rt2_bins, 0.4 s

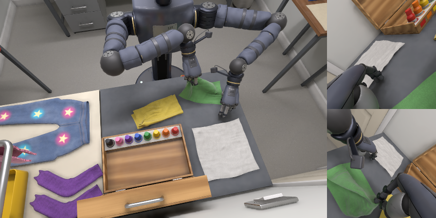R 379 94 132, -9 -3 -100, 96 25 -10, 0, tips 10 48 121, 23 47 125, 6 64 123, -10 43 56, -22 42 51. L 510 237 21, 15 -5 -99, -93 33 -15, 68, tips 15 -5 124, 23 -88 125, 7 -88 125, -9 -40 66, -22 -39 59. Base. Camera 855 -103 863, -41 5 -91, 14 99 -1

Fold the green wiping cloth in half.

0 132 128 127 129 125 128 255 128 128 128 128 128 128 128 128 128 128 128 128 128 128 128 136 132 128 128 128 128 77 128 128 129 128 128 128 128 128 128 128 128 128 128 128 128 128 128 128
